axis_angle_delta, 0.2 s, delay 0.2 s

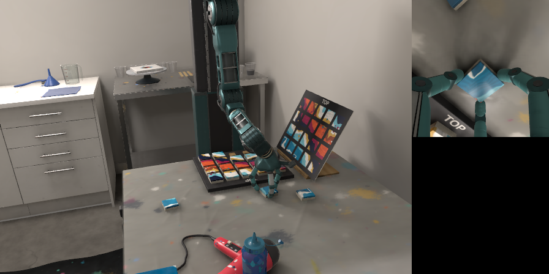R 363 82 19, 0 0 -100, 41 -91 0, 60, tips 0 -38 153, 33 19 153, -33 19 153. Base. Camera 1455 -319 705, -92 15 -37, 18 98 -6

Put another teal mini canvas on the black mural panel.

position: 0.0 0.0 2.2; gripper: 4.3; thumb: 0.0 0.6 -0.2; index: -0.8 -0.5 -0.3; middle: 0.8 -0.5 -0.3
base: 0.0 0.0 0.0
